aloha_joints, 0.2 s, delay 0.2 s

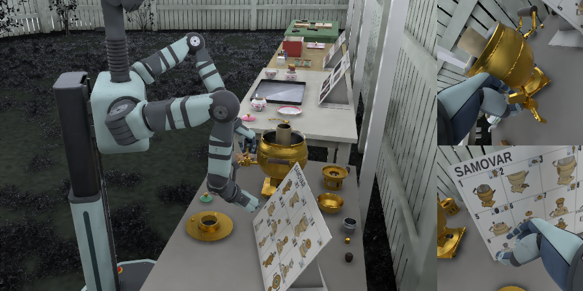R joints 112 19 -7 121 -38 45 28, 473 -189 832, 36 73 -58, 70 -62 -35, 20, tips 12 17 104, 13 62 105, 5 37 62, -8 33 56. L joints 121 17 21 109 9 23 -27, 533 136 863, 4 -3 -100, -96 28 -4, 11, tips 12 -22 105, 12 -56 106, 5 -36 60, -8 -34 54. Torso joints 732. Base. Camera 158 -1303 1611, 15 89 -44, 99 -17 0
[2.118, 0.291, 0.360, 1.911, 0.152, 0.398, -0.473, 0.14, 0.012, -0.022, 0.105, 0.012, -0.056, 0.106, 0.005, -0.036, 0.060, -0.008, -0.034, 0.054, 1.948, 0.336, -0.120, 2.119, -0.668, 0.788, 0.490, 0.25, 0.012, 0.017, 0.104, 0.013, 0.062, 0.105, 0.005, 0.037, 0.062, -0.008, 0.033, 0.056, 0.732, 0.000, 0.000, 0.000]

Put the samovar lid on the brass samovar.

[2.141, 0.292, 0.363, 1.923, 0.162, 0.388, -0.465, 0.13, 0.012, -0.022, 0.105, 0.012, -0.056, 0.106, 0.005, -0.036, 0.062, -0.008, -0.034, 0.055, 1.948, 0.336, -0.120, 2.120, -0.669, 0.789, 0.489, 0.25, 0.012, 0.017, 0.104, 0.013, 0.062, 0.105, 0.005, 0.037, 0.062, -0.008, 0.033, 0.056, 0.732, 0.000, 0.000, 0.000]
